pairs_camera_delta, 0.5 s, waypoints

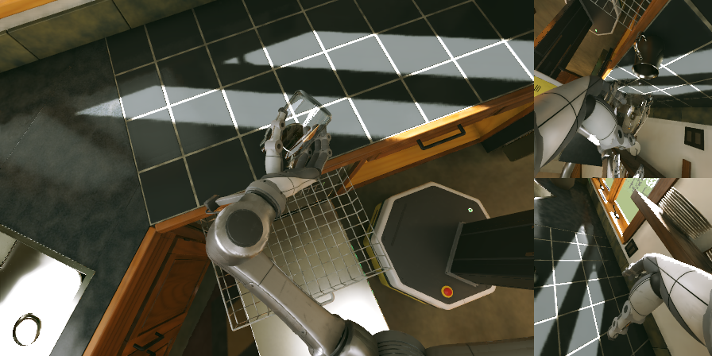R 220 -436 426, 6 28 96, -91 -39 17, 104, tips 9 -10 133, 25 112 135, 7 113 135, -11 113 131. L 53 -96 519, 13 -97 18, -73 -22 -65, 67, tips 12 -11 134, 26 -92 135, 7 -96 135, -11 -92 132. Camera 1618, -6 -28 -96

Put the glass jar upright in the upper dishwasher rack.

R: position x=+0 y=+1 z=+0 rotation rx=+0.0 ry=-0.1 rz=+0.0 | L: position x=-51 y=+121 z=-3 rotation rx=-20.2 ry=-21.8 rz=+5.1 grip=-15 thumb thumb_x=+3 thumb_y=-38 thumb_z=-8 index index_x=-2 index_y=+22 index_z=-3 middle middle_x=+0 middle_y=+15 middle_z=-1 ring ring_x=+0 ring_y=+5 ring_z=+0
